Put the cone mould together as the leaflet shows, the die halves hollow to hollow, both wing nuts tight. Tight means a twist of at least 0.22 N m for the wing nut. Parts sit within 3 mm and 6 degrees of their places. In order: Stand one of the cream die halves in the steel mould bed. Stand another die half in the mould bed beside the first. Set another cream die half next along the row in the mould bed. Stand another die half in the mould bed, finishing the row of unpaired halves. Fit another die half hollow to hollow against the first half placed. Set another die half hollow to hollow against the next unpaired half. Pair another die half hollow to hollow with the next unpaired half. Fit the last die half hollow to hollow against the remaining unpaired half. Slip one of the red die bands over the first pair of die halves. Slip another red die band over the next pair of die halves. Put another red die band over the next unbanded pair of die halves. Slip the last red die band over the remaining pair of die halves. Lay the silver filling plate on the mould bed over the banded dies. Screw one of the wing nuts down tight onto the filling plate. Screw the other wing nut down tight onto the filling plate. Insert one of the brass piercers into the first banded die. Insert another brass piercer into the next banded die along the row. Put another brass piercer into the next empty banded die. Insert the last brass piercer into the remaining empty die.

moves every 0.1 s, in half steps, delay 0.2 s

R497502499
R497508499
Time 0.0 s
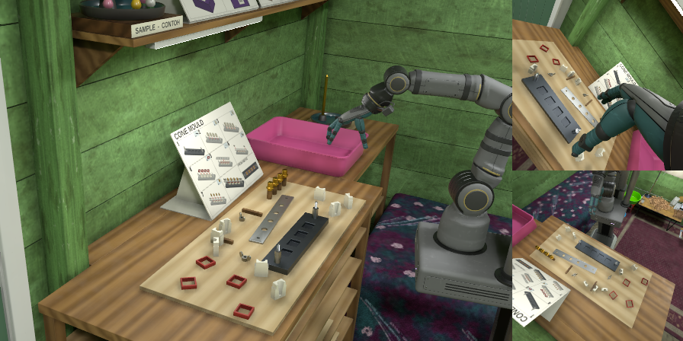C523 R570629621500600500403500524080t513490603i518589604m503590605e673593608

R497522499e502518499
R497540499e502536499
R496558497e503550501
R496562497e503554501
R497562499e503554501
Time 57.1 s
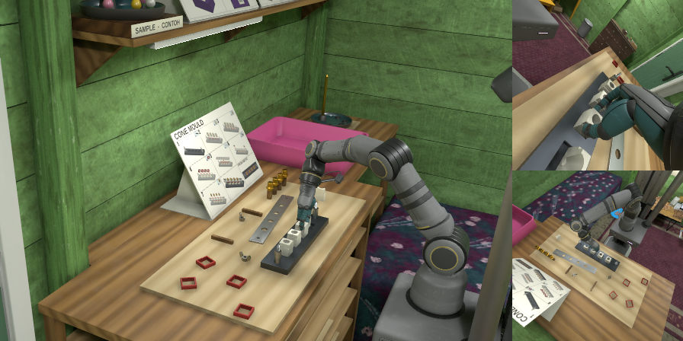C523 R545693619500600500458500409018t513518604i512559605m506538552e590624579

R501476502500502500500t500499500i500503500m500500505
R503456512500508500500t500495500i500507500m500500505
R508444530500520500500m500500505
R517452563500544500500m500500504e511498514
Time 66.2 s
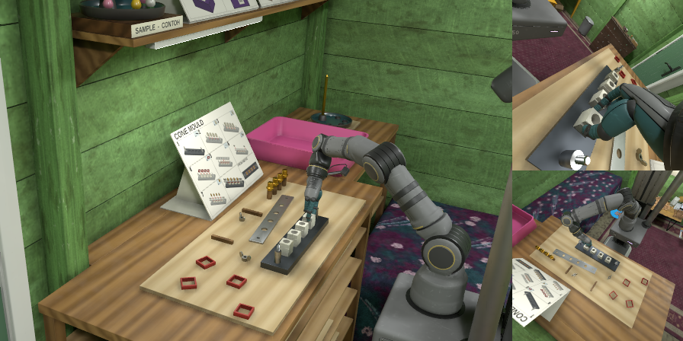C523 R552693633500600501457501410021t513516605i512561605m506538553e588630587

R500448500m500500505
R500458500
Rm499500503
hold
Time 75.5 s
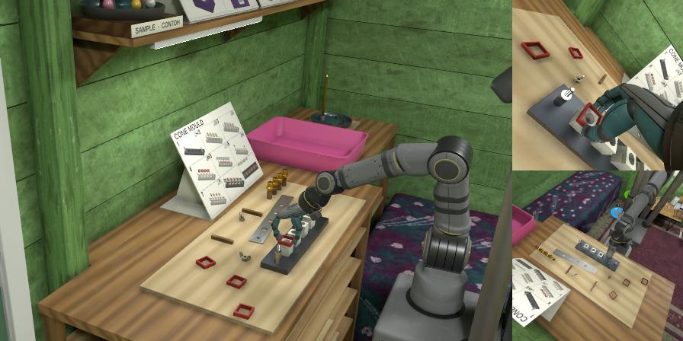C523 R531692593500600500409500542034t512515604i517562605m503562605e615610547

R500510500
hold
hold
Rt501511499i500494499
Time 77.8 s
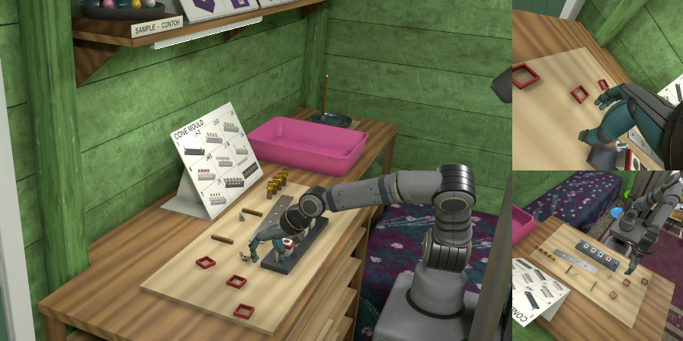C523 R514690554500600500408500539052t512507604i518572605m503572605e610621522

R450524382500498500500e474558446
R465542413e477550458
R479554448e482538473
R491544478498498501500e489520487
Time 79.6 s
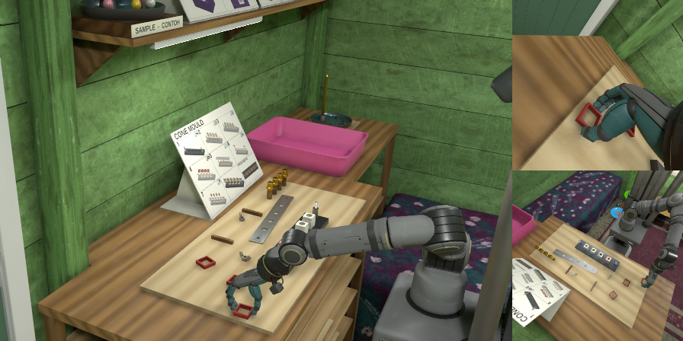C523 R503703529499600500407499537037t513514604i518564605m503564606e603635510

Rt500508499i500497499m500499499
Rt501513498i500495499m501499499
Rt501512498m501497499
R499498503i500493499m500495499
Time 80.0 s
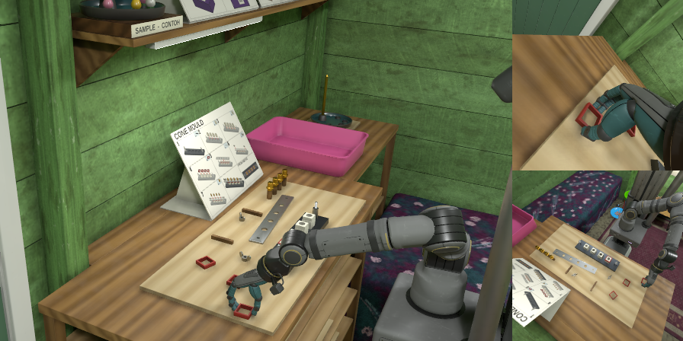C523 R503703529499600500407499537035t513515605i518563605m503563606e603635510

R501470502i500492499
R500436504
R508402516
R516390537500502500500
R531412574e532452534
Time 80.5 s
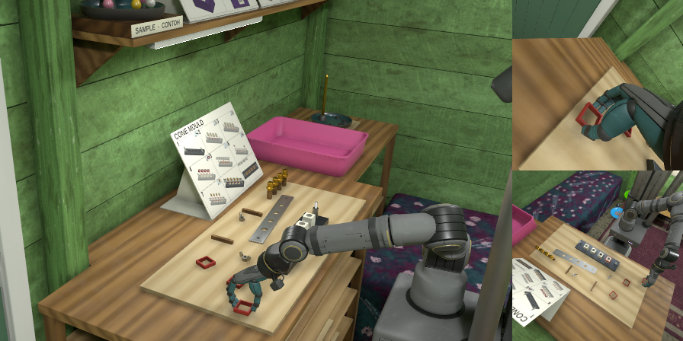C523 R503699529500600500407500537034t513516604i518562605m503563605e604633511

R545448607500504500500e532450542
R554480630e532448551
R559496636e529448559
R560502638500502500500
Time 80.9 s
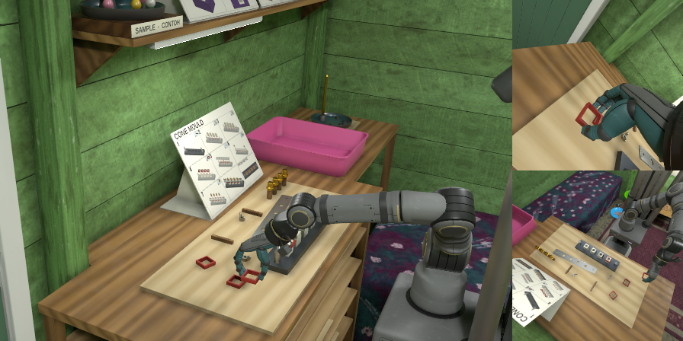C523 R508683539499600500407499538034t513515604i518562605m503563605e610625517

R560502638500504500500
R558502639
R558502639
R560504638501504497500
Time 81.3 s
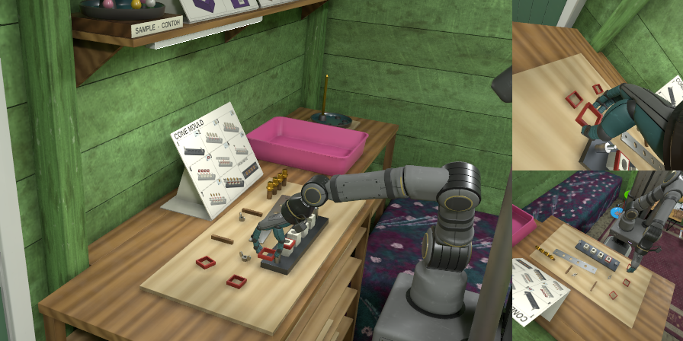C523 R519682566499600500408499540034t513515604i518562605m503563605e615614531

R559504636
R559506636502504499500
R556510630
R544528601500502500500
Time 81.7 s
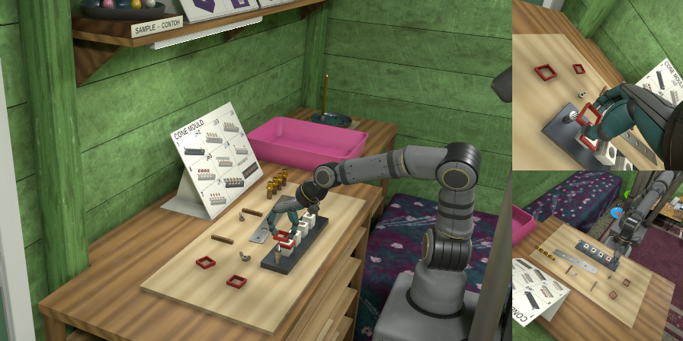C523 R529682589499600500409500541034t513515604i518562605m503563605e618610544

R530544566
R513540531500502500500
hold
hold
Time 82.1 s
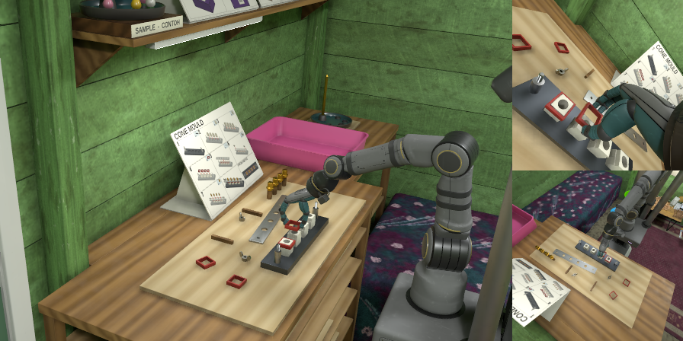C523 R537687606499600499409500542034t513515604i518562605m503563605e619608556

R500502500
hold
hold
hold
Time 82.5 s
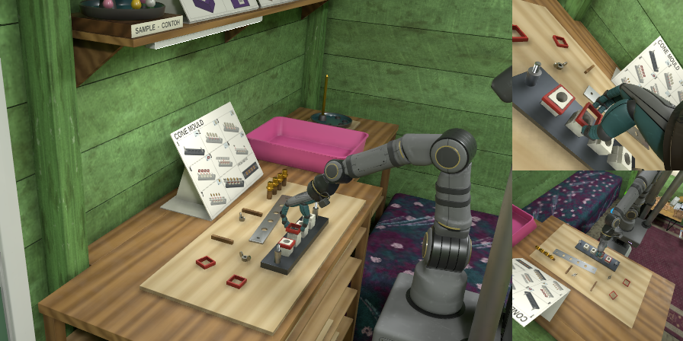C523 R537688607499600500409499543034t513515604i518562605m503563605e619608557

R501504502
R501508502
R503512501497500499500
R503514501
R501516502
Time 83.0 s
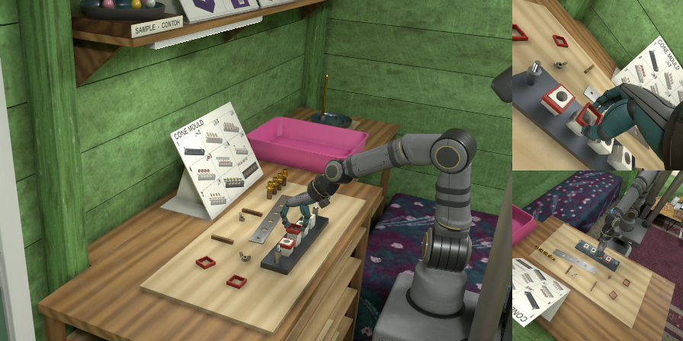C523 R537689607499600500410499543034t513515604i518562605m503563605e619608557

R500516500
R500516500
R500516500
R498516501
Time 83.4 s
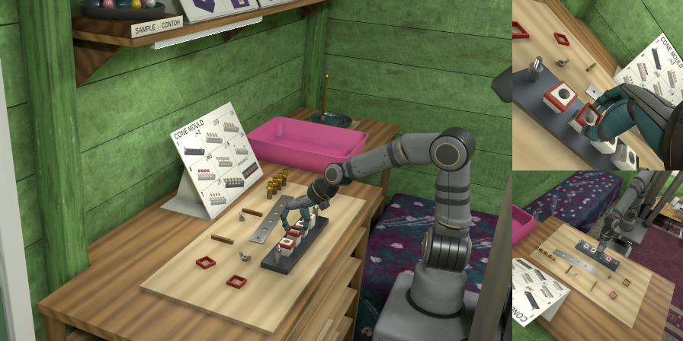C523 R537691607500600499410500543034t513515604i518562605m503563605e620608560

R498512501
hold
R500504500
hold
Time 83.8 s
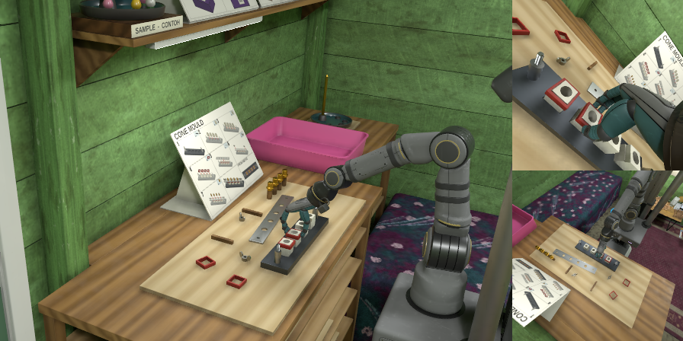C523 R537693607499600499410500543034t513515604i518562605m503563605e621608563

hold
Rt500510499i499494499m501497499
R500502500t500504500i500498500m500499500
Rt500499500i500501500m500501500
Rt500499500
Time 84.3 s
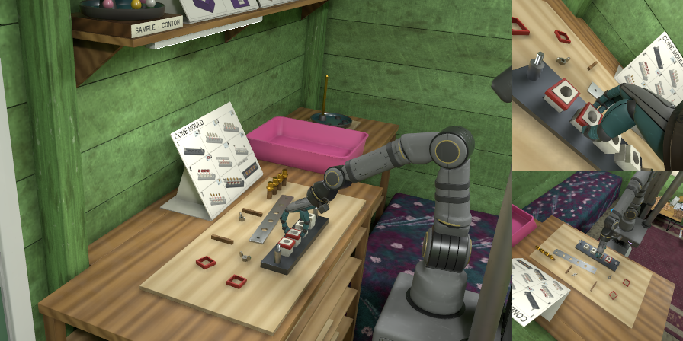C523 R537693607499600499410500543035t513515604i518562605m503563605e621608564

R500500500t500498500i500502500m500502500
R500498500t500498500i500502500m500502500
R501488502t500496500i500505500m500505500
R500476500t500498500i500503500m500503500
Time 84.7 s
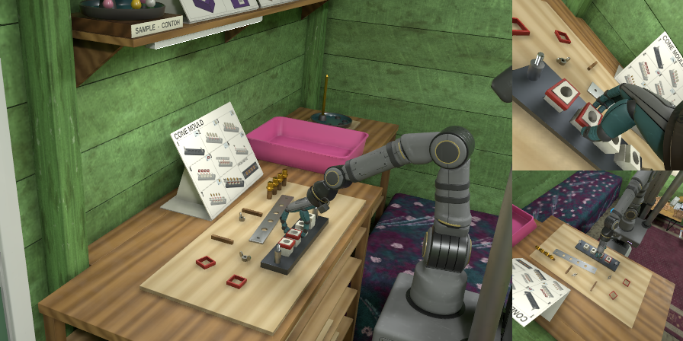C523 R537693607500600499410500543039t513513605i518564606m503565606e621608563

R491456491t500494500i500507500m500506500
R478444473t500496500i500505500
R452452443502502499500
R430470414
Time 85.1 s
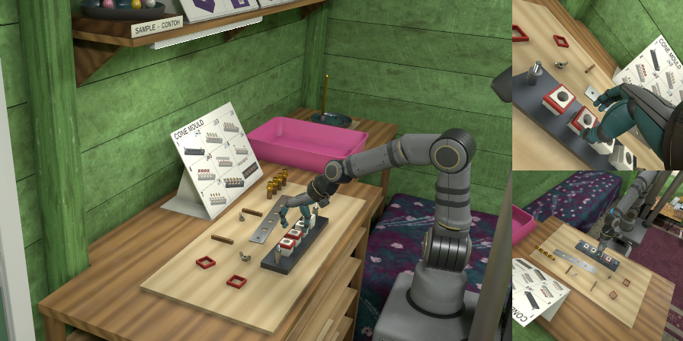C523 R537688606500600499410500543048t513509605i518570606m503569606e619608557

R415490397502504499500
R408498389500504500500
R408504387500504500500
R408506387500504500500
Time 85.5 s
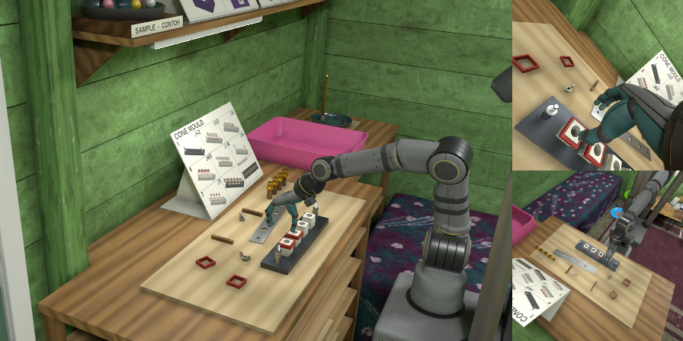C523 R525682592500600500410500544052t512507605i518572606m503572605e614610546

R408508387500504500500
R411512390500504500500e443560428
R422540402500504500500
R438570421
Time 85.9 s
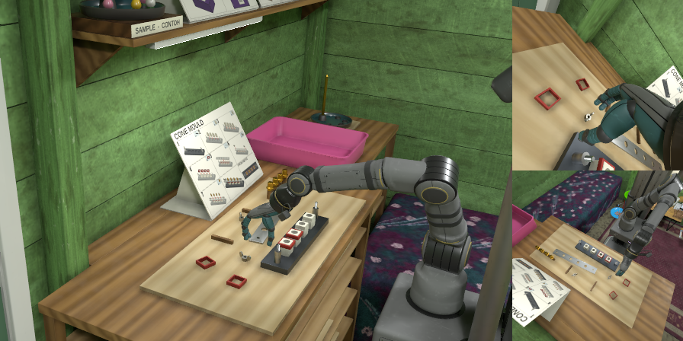C523 R507682570501600500412500547052t512507605i518572606m503572605e602620530

R461588452
R481582478
R495556494
hold
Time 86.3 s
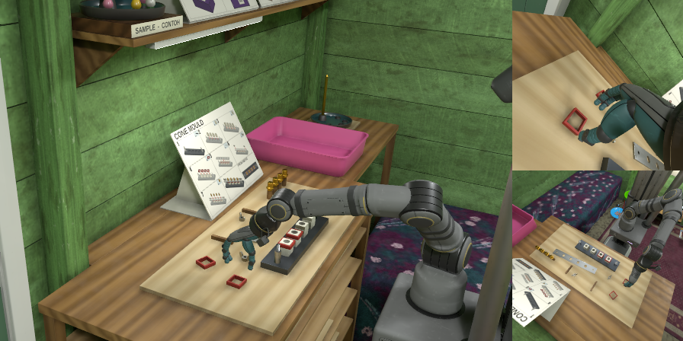C523 R498695559501600500412501548052t512507605i518572606m503572605e594628524

hold
hold
hold
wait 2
R499518503t500505500i500496500m500495500
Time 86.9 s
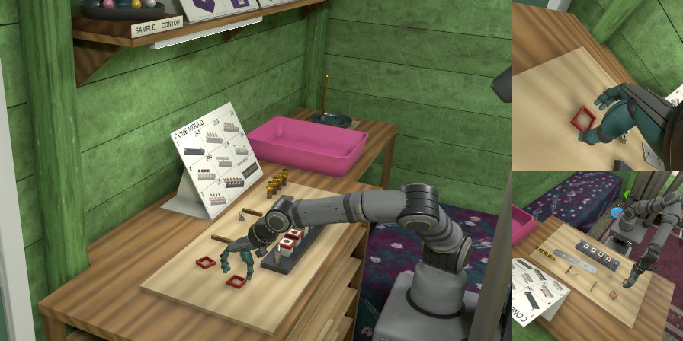C523 R498698559500600500412500548052t512507605i518572606m503572605e593629523

R499530503499502503500
R499536503t500505500i500496500m500495500
R499528503t500504500i500495500m500495500
Rt500504500i500495500m500494500
Rt500504500i500495500m500494500
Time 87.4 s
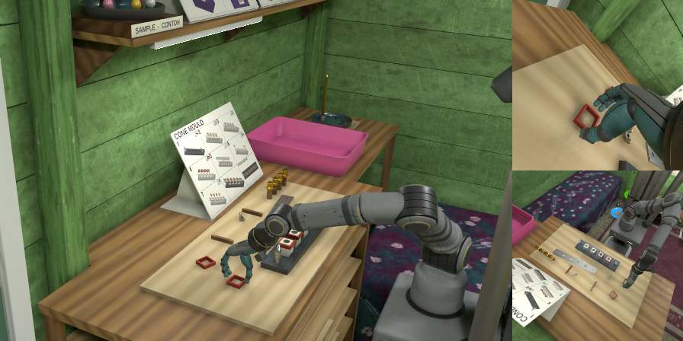C523 R498702559500600500413500548043t513511605i518568606m503567606e592630523

Rt500504500i500494500m500494500
Rt500499500i500494500m500500499
Rt500501500i500499500m500498500
Rt500506499i500498499m500498499
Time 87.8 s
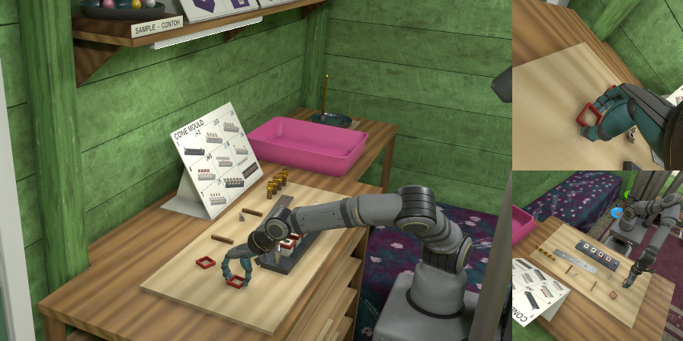C523 R498703559499600500413499549036t513513605i518562606m503562606e592630523

Rt501512498i500496499m500496499
R500498500t501514498i500494499m500496499
R500470500t501512498m500495499
R502434504i499492498
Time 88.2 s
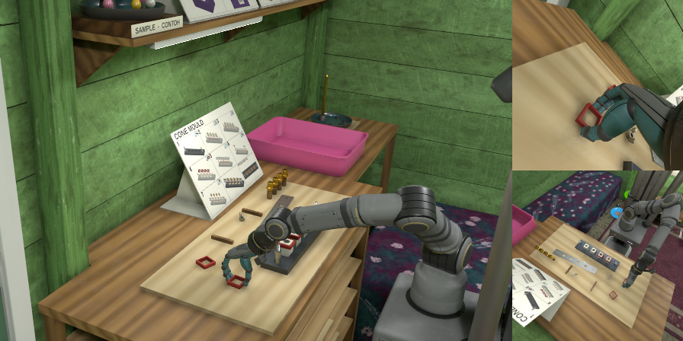C523 R498703559499600500413499549035t513514604i518562605m503562605e592630523

R515404522m501494498
R532394544500498500500e541456525
R556420575
R573456600500496500500
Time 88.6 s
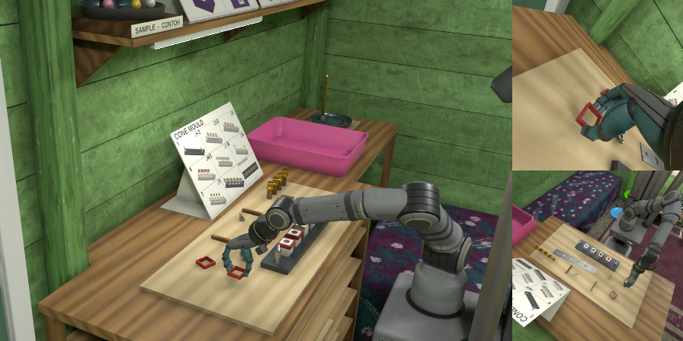C523 R498694560499600500413499548034t513514604i517561605m503561606e594627524

R585486617t500512498i500494499
R590498623499496498500
R590502623
R590504623502496499500
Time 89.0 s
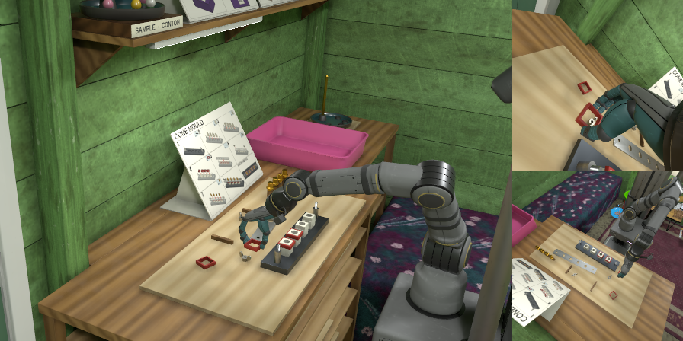C523 R512683578499600500412499547034t513514604i517561605m504561605e606615537

R590504623e553470581
R590504623502496499500e551478578
R590504621
R585506617499496498500
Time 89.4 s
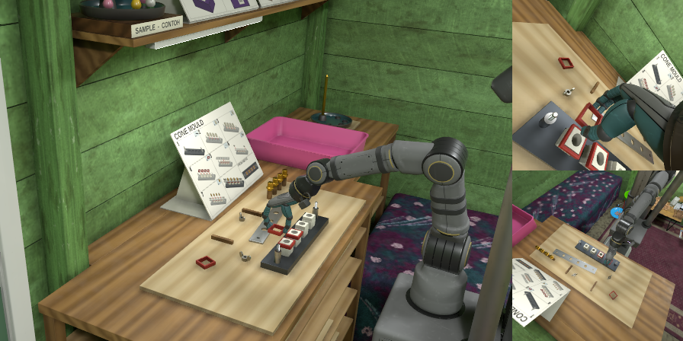C523 R527683599499600500411499545034t513514604i518561605m504561605e615609552

R569522591
R548538563
R525534533
R510520515
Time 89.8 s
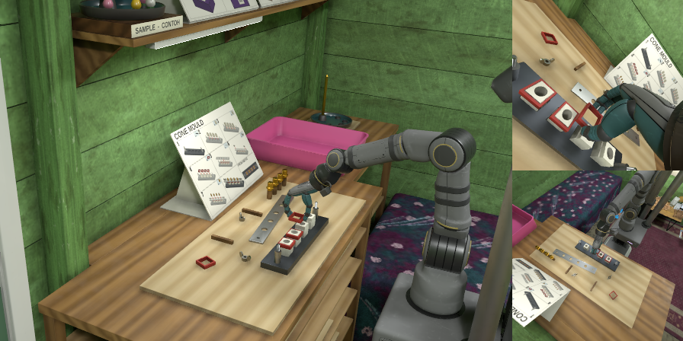C523 R541685618499600500410500543034t513514604i518561605m504561605e621608563

hold
hold
hold
hold
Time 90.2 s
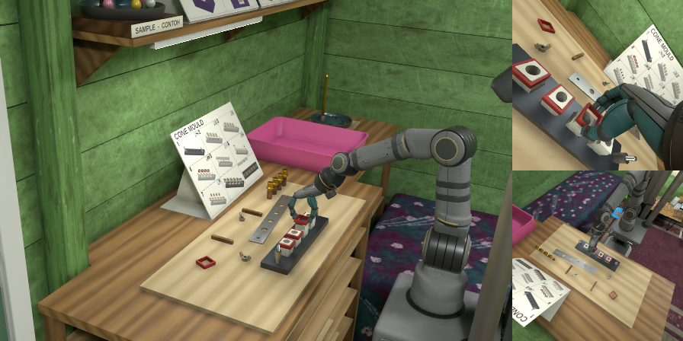C523 R543689620500600500410500543034t513514604i518561605m504561605e623608567

hold
R500504500500498500500
R500506500497496499500
R500510500497496499500
R500512500
R500514500
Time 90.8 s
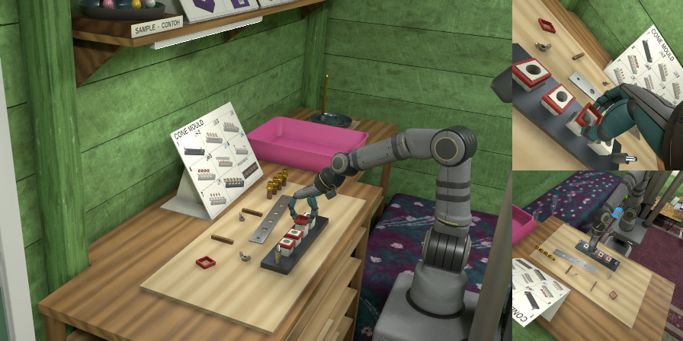C523 R543689620500600500409500542034t513514604i518561605m504561605e623609567

R500516500
R500518500
R500518500
R501516502
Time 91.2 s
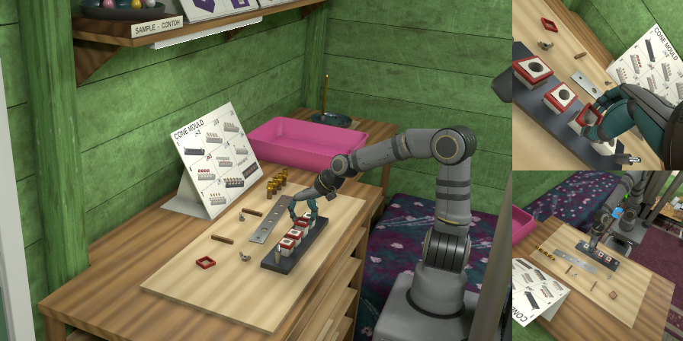C523 R543691620500600499409500541034t513514604i518561605m504561605e624609570

R500512500
hold
hold
Rt500511498i500495499m500496499
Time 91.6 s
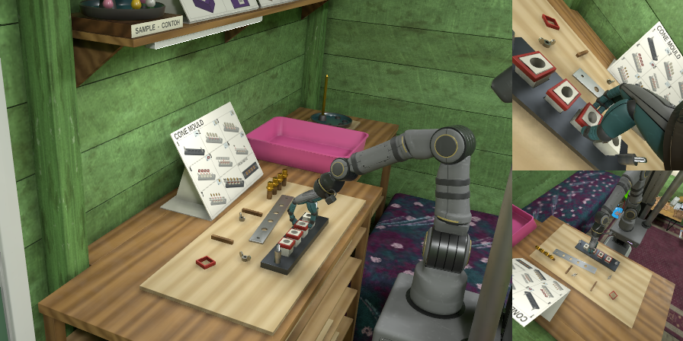C523 R543693620500600499409501541034t513514604i518561605m504561605e624609572

Rt500505500i500498500m500498500
Rt500499500i500501500m500501500
R500500500
Rt500498500i500502500m500502500
R500496500t500498500i500502500m500502500
R499486503t500496500i500504500m500504500
R499474503t500497500i500505500m500506500
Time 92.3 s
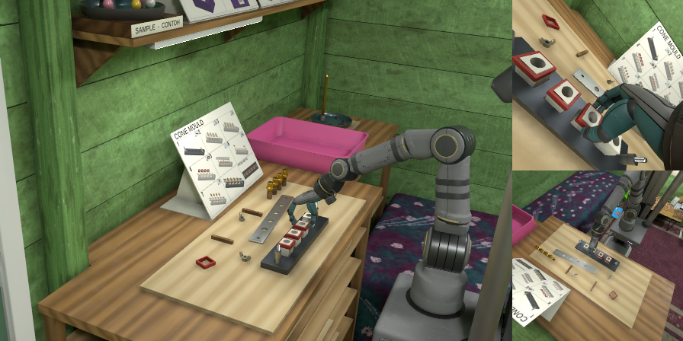C523 R543693620500600499409501541038t513512605i518563605m504563605e624609572

R501452502t500499500
R500432500i500503500e467494423
R500406500e453498403
R496388497e456504410
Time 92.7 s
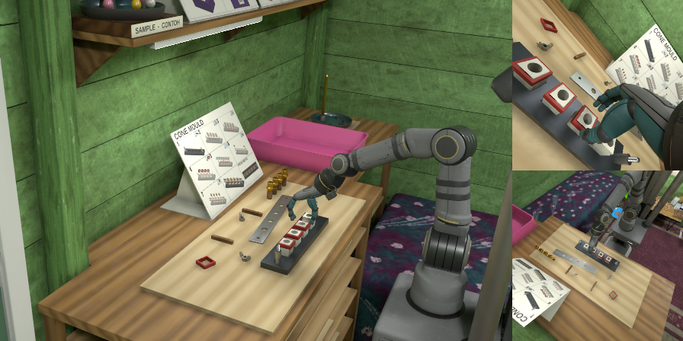C523 R544687621500600499409500541046t513509605i518568605m504569605e622608564

R499392498
R499412498
R500448500
hold
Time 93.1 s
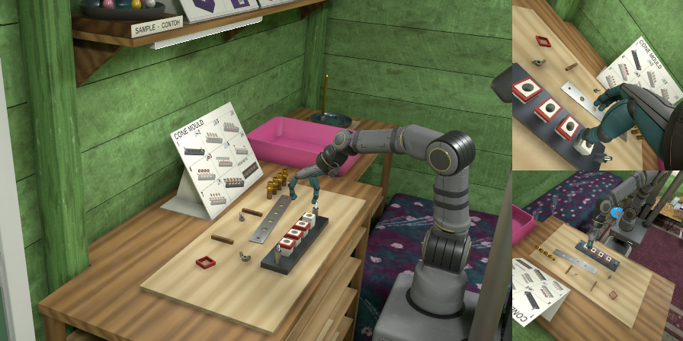C523 R543669620500600499409500541047t513510605i518569605m504569605e616609552

hold
hold
hold
R500502500
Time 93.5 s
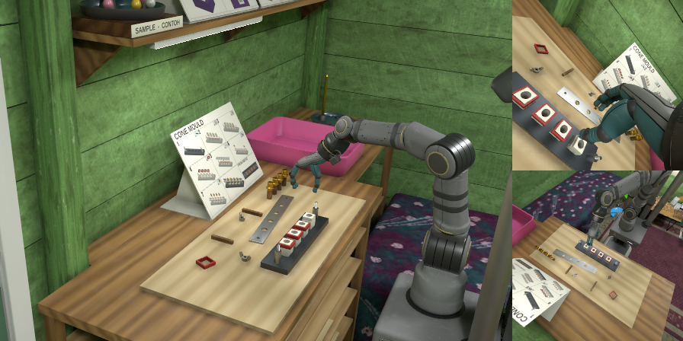C523 R543664620500600499409501541047t513510605i518569605m504569605e615609551

R495500498
R488496493503500496500
R479492488504500494500
R466488481506500490500
R457486474508502489500
R447486468510504489500
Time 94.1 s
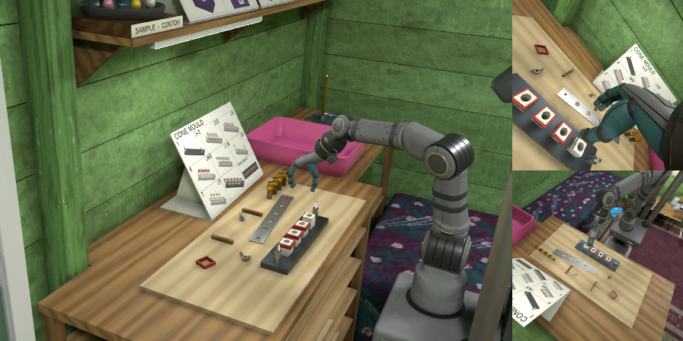C523 R541663619502600500409502541047t513510605i518569605m504569605e615609551

R437488462512506488500e464512486
R430494456511506486500e460514491
R423500451511508486500e458514496
R418506446512510488500e453518498
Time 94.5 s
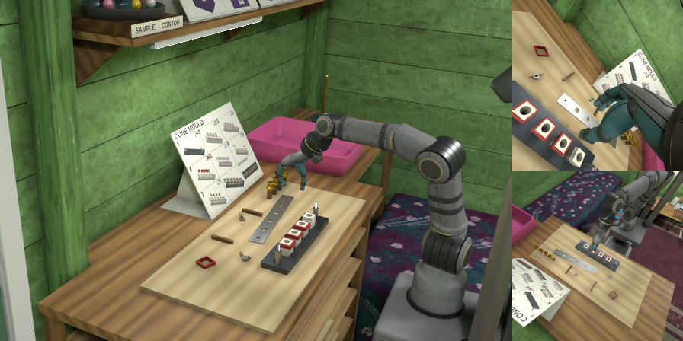C523 R532660613510599506410506544047t513510605i518569605m504569605e610611548

R414512442511512490500e450520502
R411518441511512495500e450522506
R411522441506514499500e450522511
R414524442504514503500e451524517
